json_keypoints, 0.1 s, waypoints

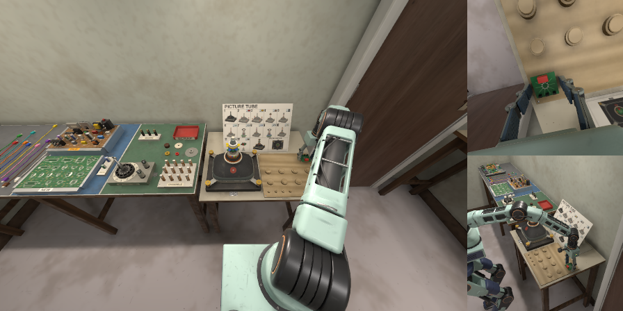R 617 -306 30, -1 0 -100, -2 100 0, 69. Base. Camera -2 135 752, 66 0 -75, 0 -100 0
{"arm": {"points": [617.2, -305.5, 149.7, 617.5, -350.4, 29.8, 615.6, -261.6, 29.5]}, "base": [0.0, 0.0, 0.000]}

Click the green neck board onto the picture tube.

{"arm": {"points": [617.1, -306.5, 149.6, 617.0, -338.5, 29.4, 616.2, -273.7, 29.7]}, "base": [-0.5, 0.0, 0.000]}
